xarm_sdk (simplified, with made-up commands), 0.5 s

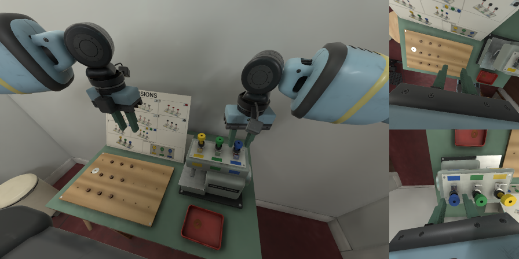R 500 -52 209, 0 0 -100, -20 98 0, 40. L 450 280 250, 0 0 -100, 0 -100 0, 31. Base. Head 13 41. Camera 204 19 502, 73 17 -66, 23 -97 0
right.set_servo_cartesian([499.6, -51.6, 208.6, -180.0, 0.2, -168.7])
right.set_gripper_position(306)
left.set_servo_cartesian([449.7, 279.7, 250.2, 179.8, 0.0, -0.1])
left.set_gripper_position(241)
base.move(0.0, 0.0, 0.0)
head.move(13.2, 41.4)

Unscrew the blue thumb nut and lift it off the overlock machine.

right.set_servo_cartesian([499.7, -51.2, 208.7, -180.0, 0.2, -168.6])
right.set_gripper_position(124)
left.set_servo_cartesian([449.8, 279.7, 250.0, 179.8, 0.1, -0.1])
base.move(0.0, -0.1, 0.0)
head.move(13.1, 41.4)
